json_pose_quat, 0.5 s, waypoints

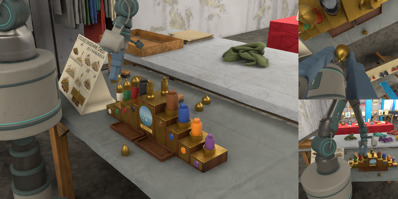R 330 -259 950, -30 -13 -95, -46 -85 26, 38. Base. Camera -52 -1373 1340, 39 84 -38, 90 -43 -3
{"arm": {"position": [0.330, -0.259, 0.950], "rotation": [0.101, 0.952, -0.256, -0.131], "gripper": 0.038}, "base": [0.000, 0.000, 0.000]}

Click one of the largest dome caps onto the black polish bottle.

{"arm": {"position": [0.415, -0.266, 0.962], "rotation": [-0.053, 0.867, -0.470, -0.156], "gripper": 0.000}}
